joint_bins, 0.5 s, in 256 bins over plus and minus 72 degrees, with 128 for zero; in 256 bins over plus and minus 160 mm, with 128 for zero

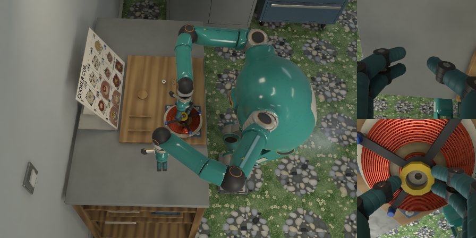R joints 119 29 -75 100 95 -89 -144, 398 81 77, -1 1 -100, -47 -88 0, 36, tips 0 -28 145, 12 26 147, -12 26 146. L joints 132 97 -100 106 -72 87 -49, 471 369 145, -1 0 -100, 12 -99 0, 26, tips 0 22 145, 12 -21 146, -12 -21 146. Torso joints 381. Base. Camera 410 985 1552, 0 -51 -86, -100 -8 4

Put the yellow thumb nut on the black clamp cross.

127 128 127 129 127 129 129 42 128 128 128 128 128 128 128 128 128 128 128 128 128 128 128 128 51 128 128 128 128 128 128 128 128 128 128 128 128 128
